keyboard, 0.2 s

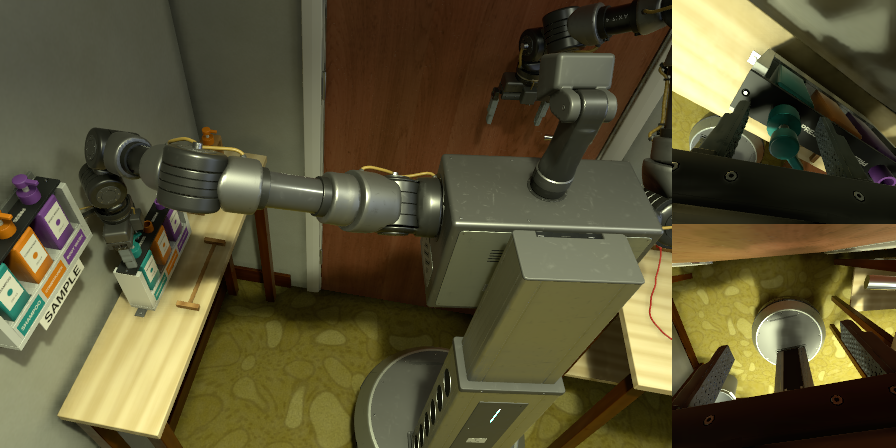R 472 816 1035, 0 100 0, 100 0 -2, 110. L -422 933 693, 0 100 0, -19 0 98, 68. Base. Camera 1107, 2 77 64, 100 -3 0

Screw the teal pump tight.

L> q2 x40
